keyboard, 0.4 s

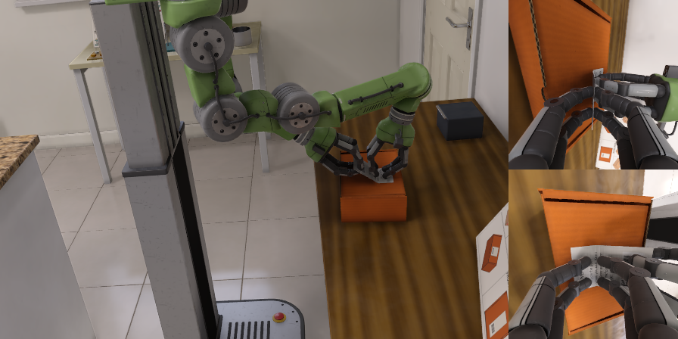R 253 758 1295, -29 96 4, -95 -29 13, 7, tips 19 -10 145, 18 14 146, -18 14 147, -18 -11 145. L 192 737 1298, 81 58 -10, 58 -81 -8, 0, tips 18 5 145, 18 -5 146, -18 -6 146, -18 4 146. Base. Camera 849, -5 49 87, 99 11 0

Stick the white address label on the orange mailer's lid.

R> z18 thumb 1 -3 0 ring 0 -2 0 L> a2 r3 j1 thumb 0 17 8 index 0 -23 12 middle 0 -26 13 ring 0 26 15
